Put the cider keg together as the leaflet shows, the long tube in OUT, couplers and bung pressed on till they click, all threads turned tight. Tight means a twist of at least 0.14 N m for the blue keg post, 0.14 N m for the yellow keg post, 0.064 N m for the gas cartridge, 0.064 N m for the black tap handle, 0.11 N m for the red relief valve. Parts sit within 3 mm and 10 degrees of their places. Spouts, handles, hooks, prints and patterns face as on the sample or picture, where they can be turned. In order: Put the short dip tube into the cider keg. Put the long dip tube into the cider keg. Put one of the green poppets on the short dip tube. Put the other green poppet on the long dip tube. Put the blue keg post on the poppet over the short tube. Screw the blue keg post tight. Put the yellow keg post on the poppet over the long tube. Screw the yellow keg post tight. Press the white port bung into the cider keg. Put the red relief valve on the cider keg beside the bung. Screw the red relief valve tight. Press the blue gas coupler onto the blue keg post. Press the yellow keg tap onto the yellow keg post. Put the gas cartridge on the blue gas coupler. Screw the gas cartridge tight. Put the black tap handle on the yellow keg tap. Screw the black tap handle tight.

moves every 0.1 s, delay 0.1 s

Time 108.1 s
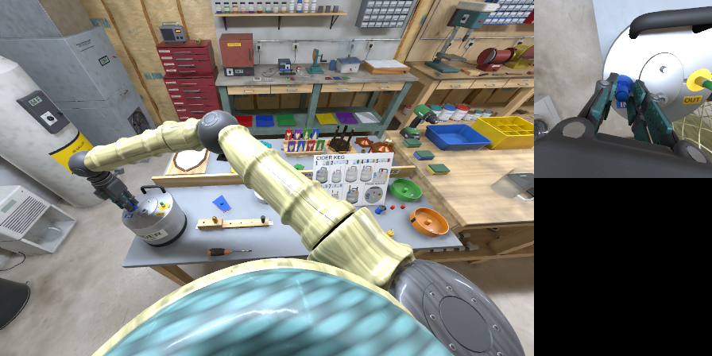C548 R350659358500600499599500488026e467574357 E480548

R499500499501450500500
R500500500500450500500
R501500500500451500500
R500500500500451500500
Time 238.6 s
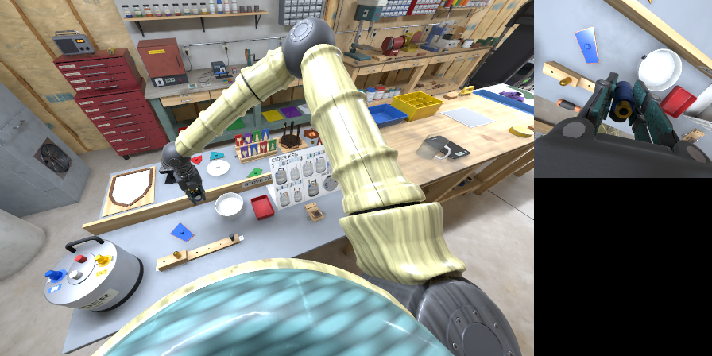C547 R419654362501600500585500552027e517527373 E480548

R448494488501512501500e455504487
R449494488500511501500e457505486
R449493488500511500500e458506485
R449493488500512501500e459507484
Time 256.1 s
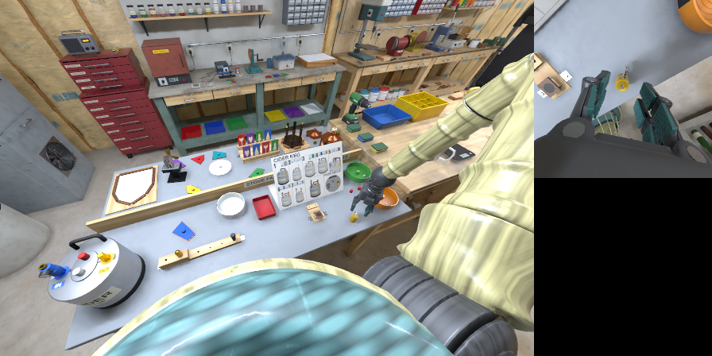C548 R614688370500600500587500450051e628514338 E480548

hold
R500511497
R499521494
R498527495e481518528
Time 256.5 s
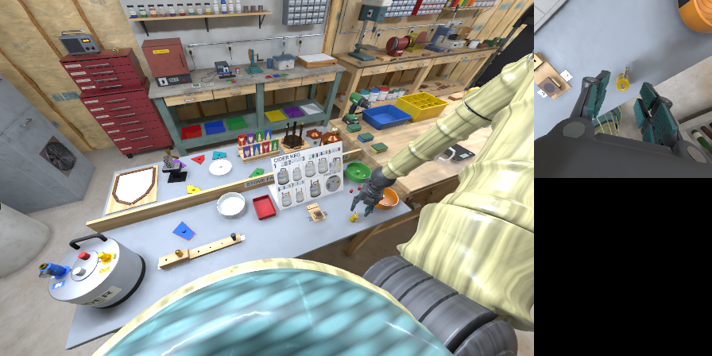C547 R614689369500600500587500450051e627515341 E480548

R498528498e480522529
R500529497e496526518
R500527499e515528503
R501523500
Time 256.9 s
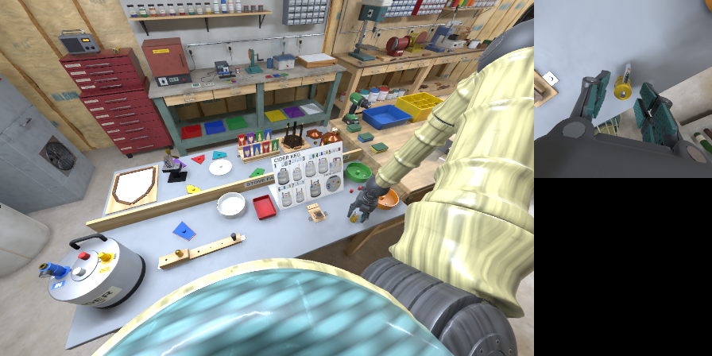C548 R614702367501600500587499450051e622525351 E480548

R500517500500500500460
R499509500500500500460
R498503500500500500460
R499500499501500500472
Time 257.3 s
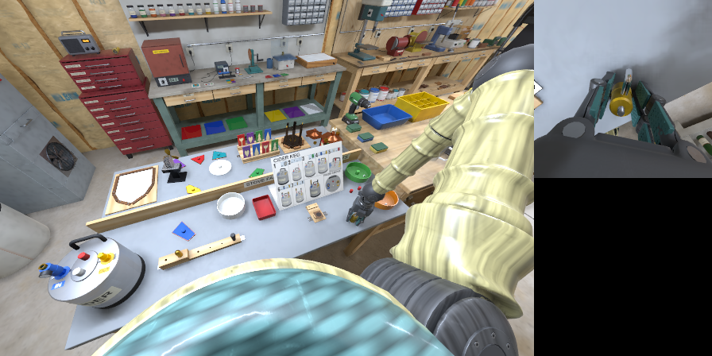C548 R613710367500600499587500450028e626534350 E480548

hold
hold
hold
hold
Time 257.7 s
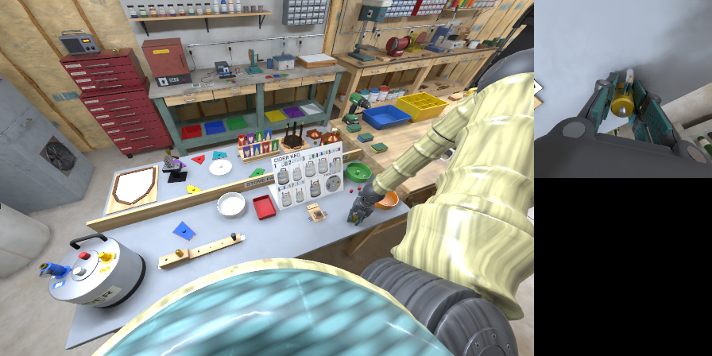C547 R614710368500600500587500450027e628534350 E480548

hold
Re507503495
Re515505489
Re522507483
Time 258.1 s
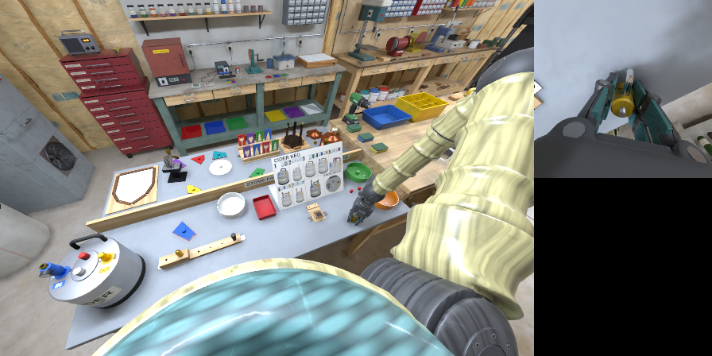C547 R614710368500600500587500450027e629534350 E480548

R500500500500500500500e525509480
Re526510479
Re526511478
Re523512479
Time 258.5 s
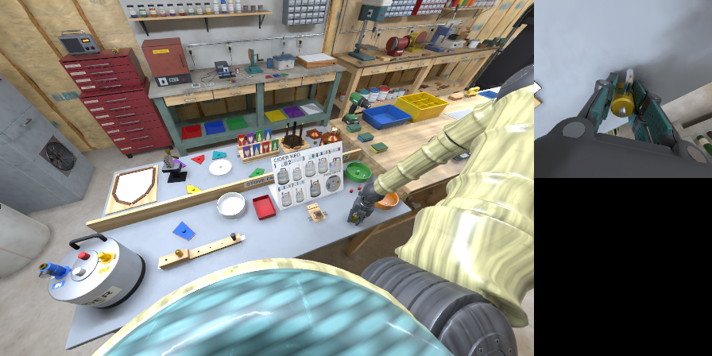C548 R614710367500600500587500450027e638537342 E480548

R499497500500499500500e519508481
R497486499500495500500e504491491
R493476499500490500500e491475500
R483473498500485500500
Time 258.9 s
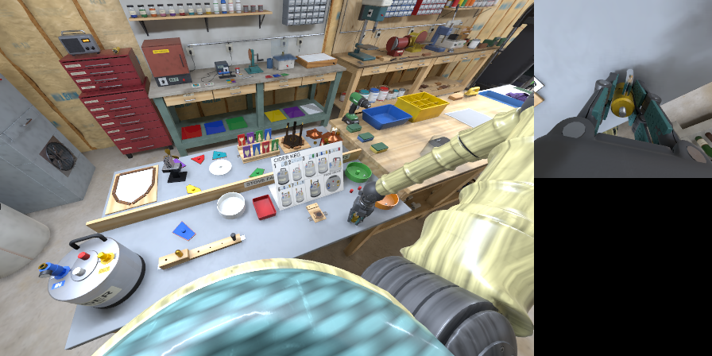C548 R613708367500600500588500453027e644538335 E480548

R470476496500482500500
R462482495500481499500
R457486494500481499500e485494512
R456489494500481500500
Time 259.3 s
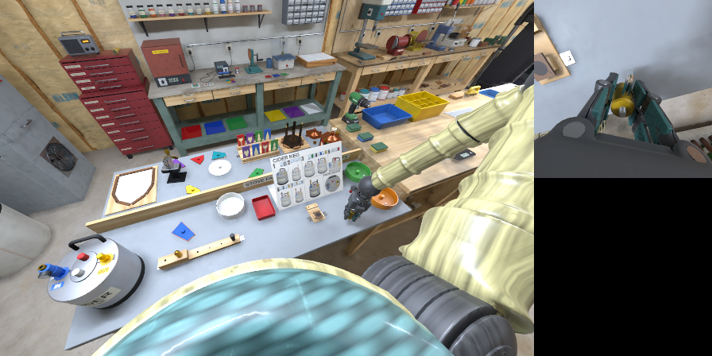C548 R601698366500600500597500477027e635528338 E480548

R458490494500482501500
R459491495500482501500
R460491496500481500500
R460491496500481500500
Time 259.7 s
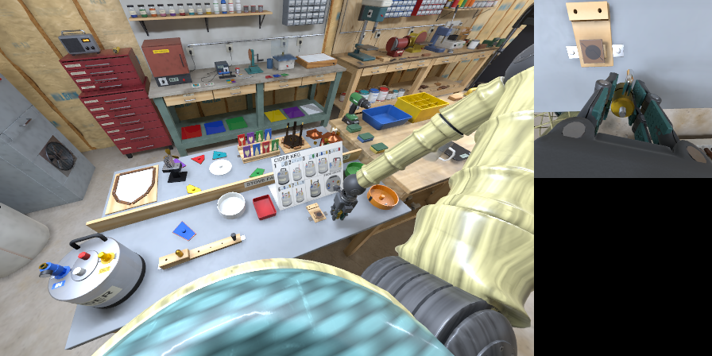C547 R582693364500600500600500510027e628526347 E480548

R459491495500481501500
R457489494500481501500
R457489495500481500500
R457489495500481500500
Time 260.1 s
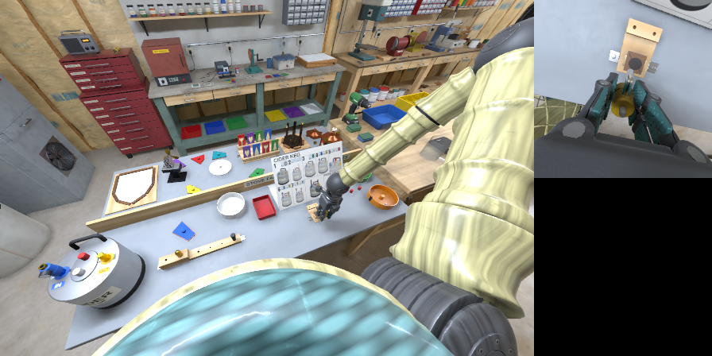C548 R566689363500600500594500535027e617523353 E480548

R458490496500482501500
R459490495500482501500
R458490494500481500500
R458489495500481500500
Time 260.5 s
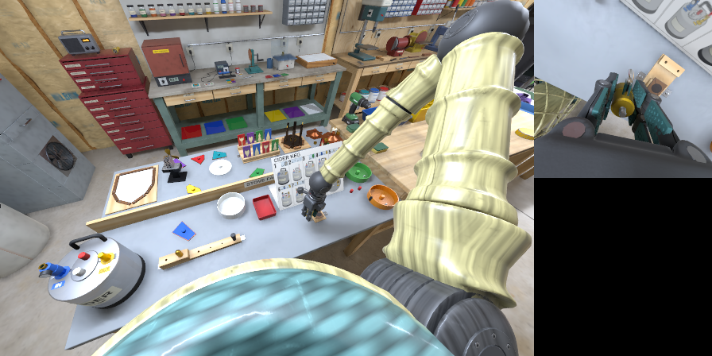C548 R547685360500600500580500560027e600519361 E480548

R458489496500481500500
R458490495500482500500
R458490495499482500500
R459490495499481501500
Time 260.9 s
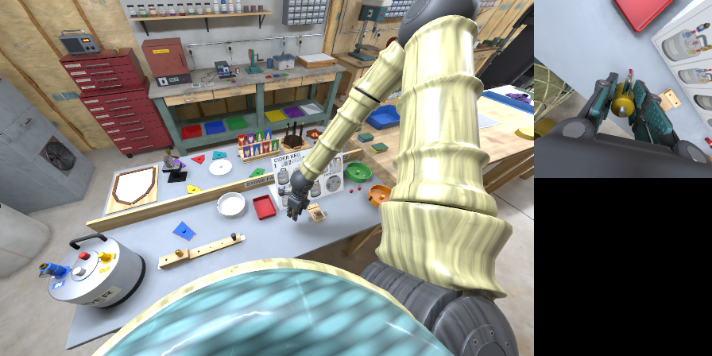C547 R526680358501600500556499583027e571511367 E480548

R458490495500481501500
R458489495501481500500e454488497
R459489496500481500500
R459490496500482501500
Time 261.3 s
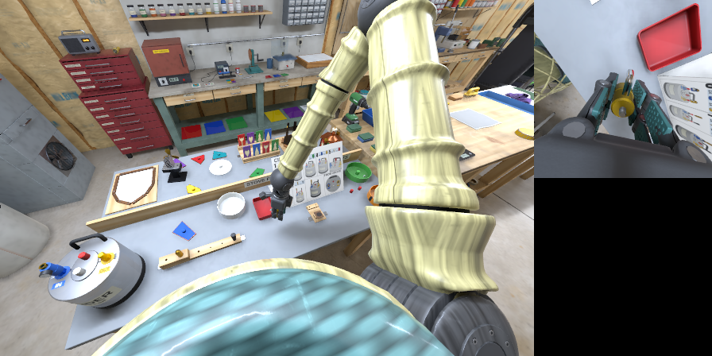C547 R508676356501600500530500595027e549505366 E480548

R458490496500482501500
R458490495500481500500e467493493
R459490495500481500500e476497496
R459490496500481500500e482500498
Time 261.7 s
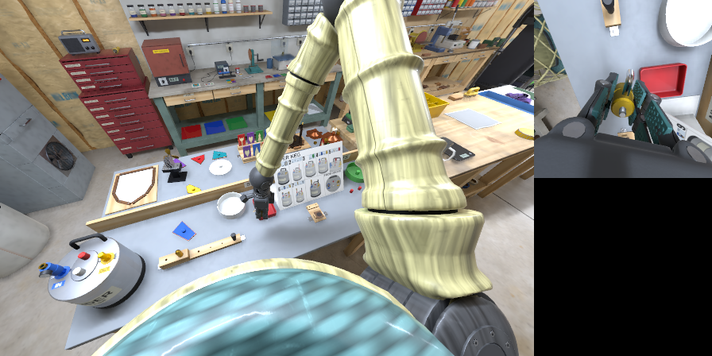C547 R492672355500600500505500600027e536502363 E480548

R460490496500481500500e486502499
R459490495500482501500e488503500
R458490495500482501500e489506502
R458490496500481501500e489508503
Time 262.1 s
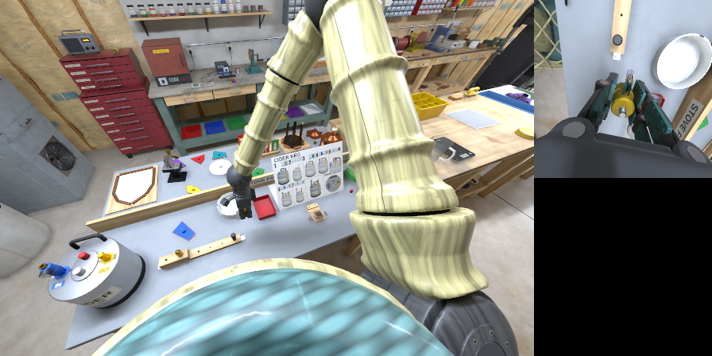C548 R473668353500600500476500597027e528503362 E480548

R459490496500481500500e488509503
R459490496500481500500e487509503
R458490496500481501500e486510503
R458490495500482501500e486511503
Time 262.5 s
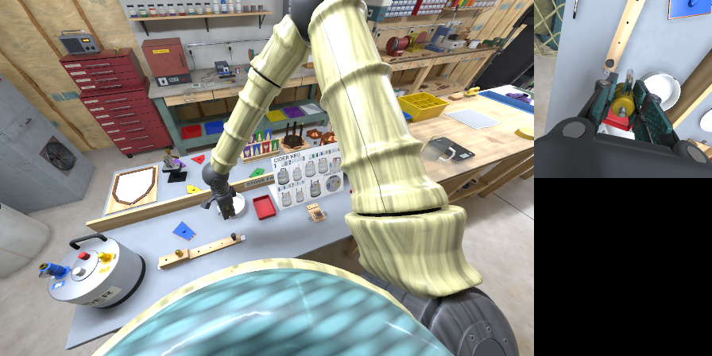C548 R455663351501600500449500586027e523507364 E480548

R459490495500482500500e484512502
R459490495500481500500e484512502
R459490495500481501500e483512502
R458490496500481501500e482512501
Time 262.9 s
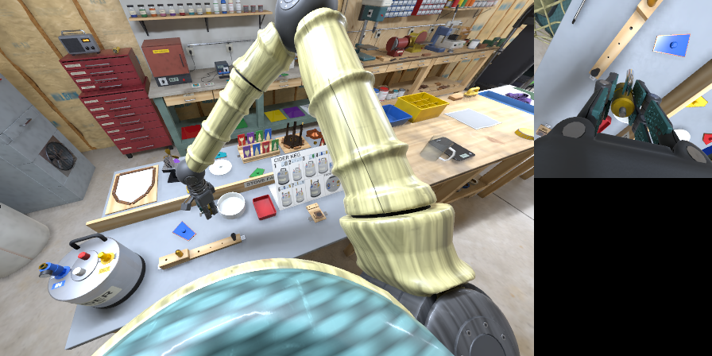C547 R436659349501600500427501568027e516512365 E480548

R458490495500481500500e480513500
R459490495501482501500e480514500
R459490495501482501500
R458490496500481501500
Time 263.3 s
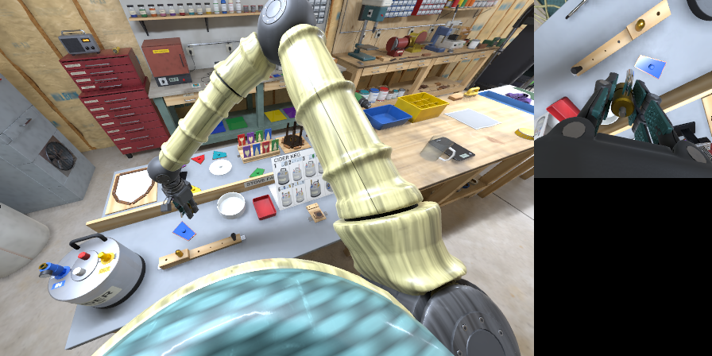C547 R416654347500600500409500541027e505519365 E480548

R458490495500481500500
R461491496500482500500e479515497
R465492496500484501500e482515498
R473493497500488501500e486511498
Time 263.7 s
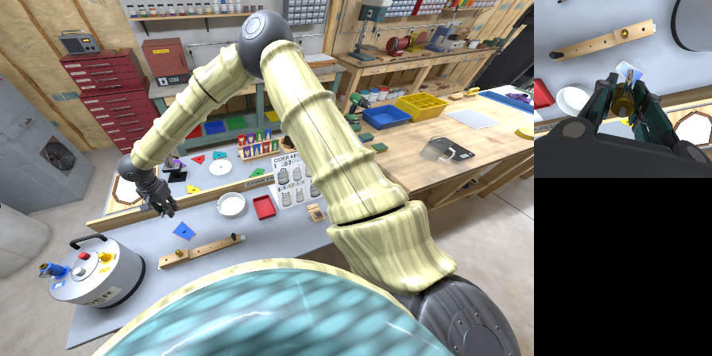C547 R400650345501600500401501516027e497524364 E480548

R481495498501491501500e488507497
R490498499
R497499499500499500500
hold
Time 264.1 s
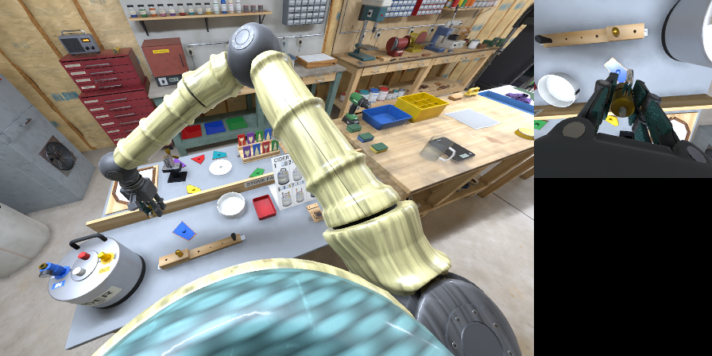C547 R391648345500600500400500502027e492527363 E480548

hold
hold
hold
R501501499
R502501500
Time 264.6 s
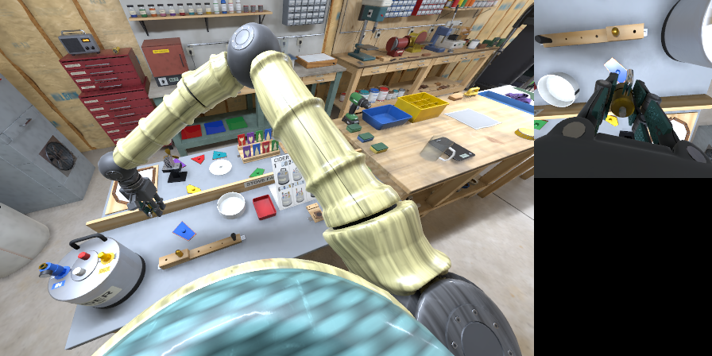C547 R391648344500600500400500502027e492527363 E480548

hold
R501500500
hold
hold
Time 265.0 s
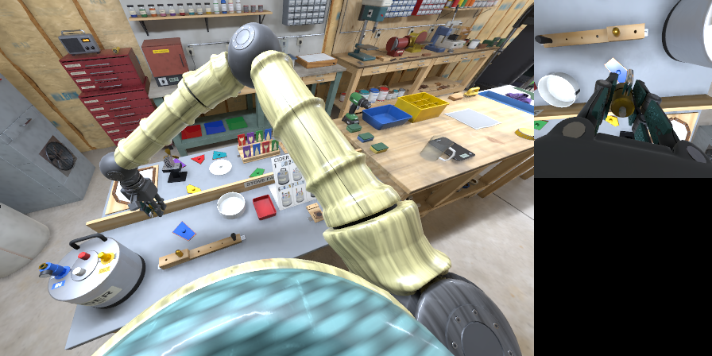C547 R391649345500600500400500503027e492527363 E480548

B500500504
B500500515
B500500532
R497500498 B500500548
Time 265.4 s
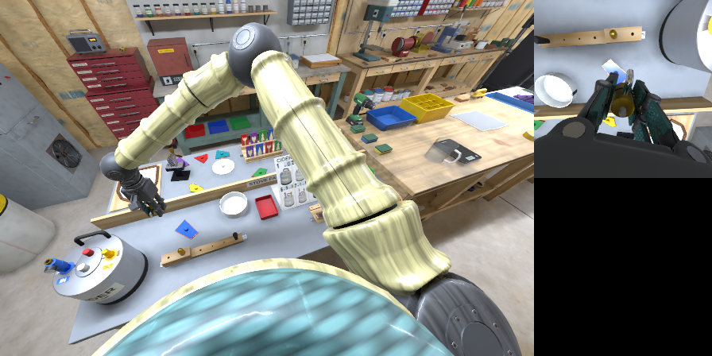C548 R391649345500600500400500503027e494528363 E480548

B500500559
R498500498 B500500563
B500500563
B500500555
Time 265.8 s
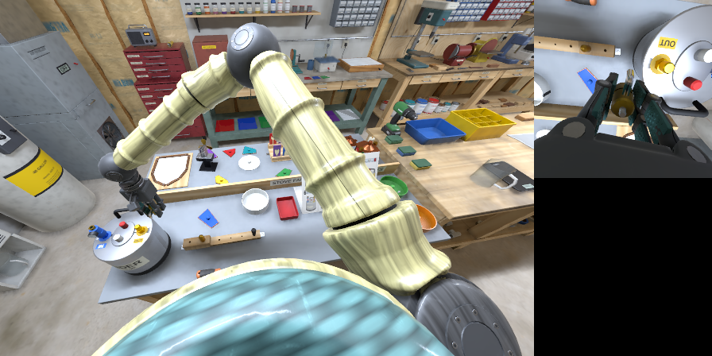C547 R391649344500600500400500503027e492527363 E480548

B500500543
B500500527
R502499501
R503499502
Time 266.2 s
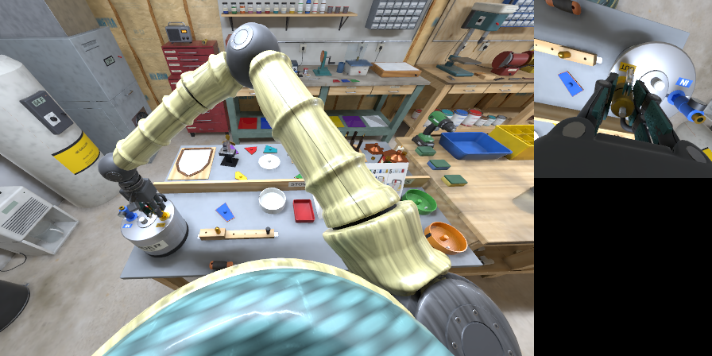C547 R391649344500600500400500503027e492527363 E480548

hold
hold
hold
hold
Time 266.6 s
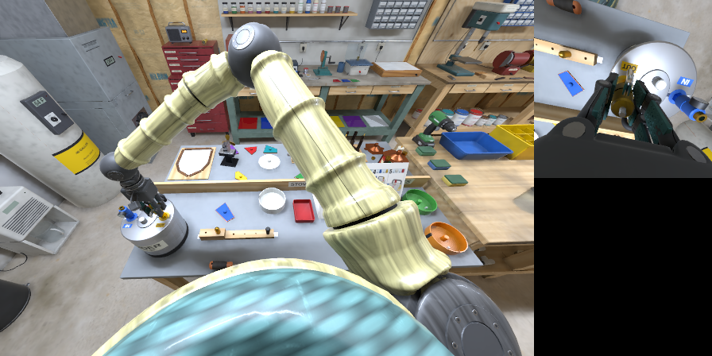C547 R391649344500600500400500503027e492527363 E480548

hold
hold
hold
hold
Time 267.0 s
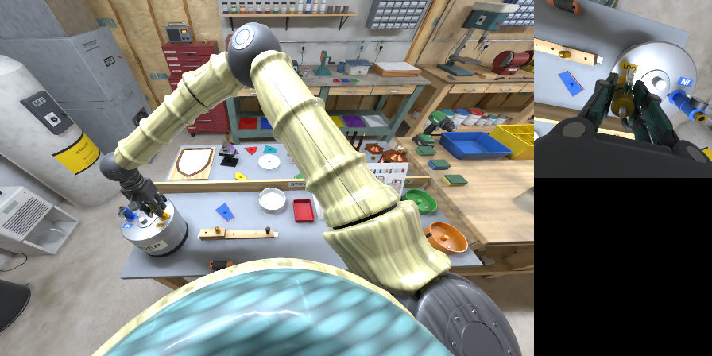C548 R391649344500600500400500503027e492527363 E480548

R498505505
R497510509
R498510507
R499507503
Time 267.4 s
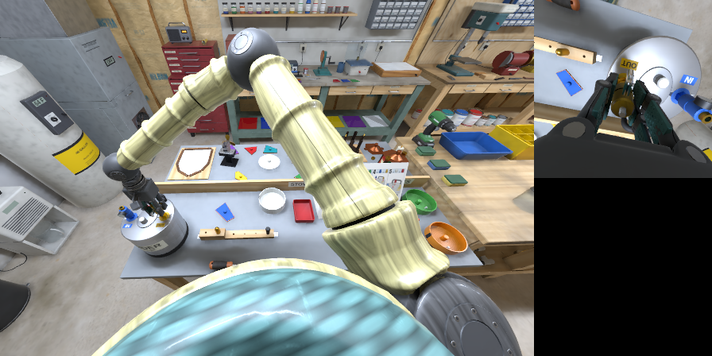C547 R390652347500600500400500503027e491529363 E480548

R500505500
R500505499
R500508500
R500512500
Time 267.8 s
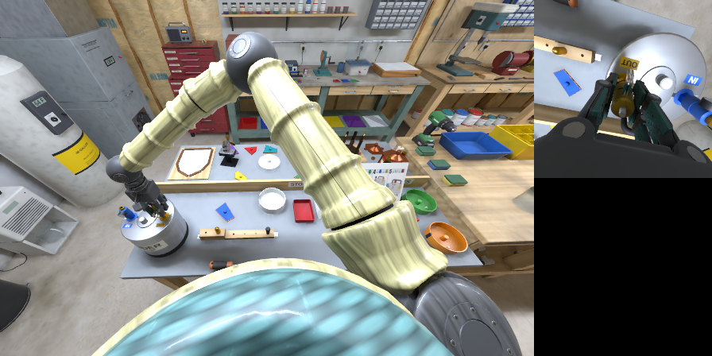C547 R390654347500600500400500502027e490531364 E480548

R500513500
R500511500
R500508500e499507502
R500509501
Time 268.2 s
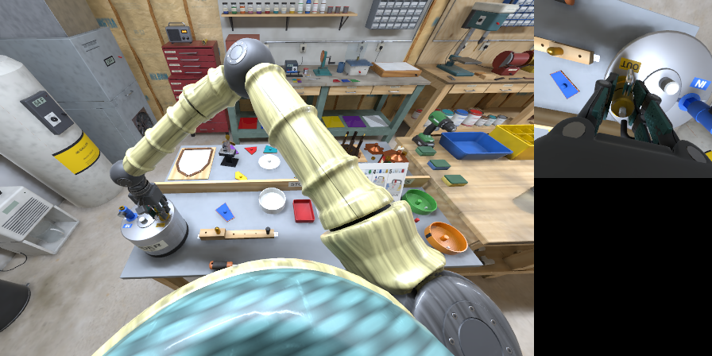C547 R390659347500600500400500502027e489534364 E480548

R500511501
R500513501
R500514501
R500516501
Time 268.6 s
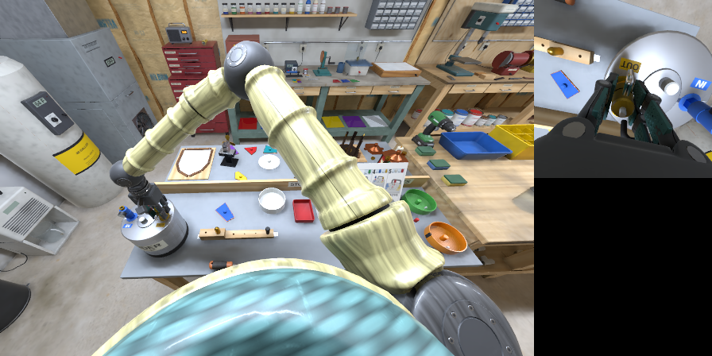C547 R390659348501600500400501502027e488535365 E480548

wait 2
R500511501
R500506501
R500502501
R500499501
